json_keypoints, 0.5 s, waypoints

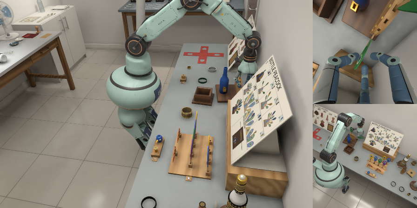R 553 -37 921, -2 -1 -100, 99 13 -2, 31, tips 0 -24 147, 21 12 147, -21 12 146. Base. Camera 400 -1211 1650, -23 77 -59, 97 23 -8
{"arm": {"points": [555.1, -36.3, 1041.2, 527.7, -40.6, 921.6, 578.8, -34.0, 920.8], "thumb": [0.0, -23.8, 146.6], "index": [20.6, 11.8, 146.7], "middle": [-20.5, 11.8, 146.4]}, "base": [0.0, 0.0, 0.000]}

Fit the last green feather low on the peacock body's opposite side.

{"arm": {"points": [501.3, -84.0, 1111.1, 472.2, -87.4, 991.9, 523.6, -81.3, 990.4], "thumb": [0.0, -23.9, 146.6], "index": [21.1, 11.6, 146.7], "middle": [-20.2, 11.9, 146.2]}, "base": [-0.3, -0.3, 0.000]}
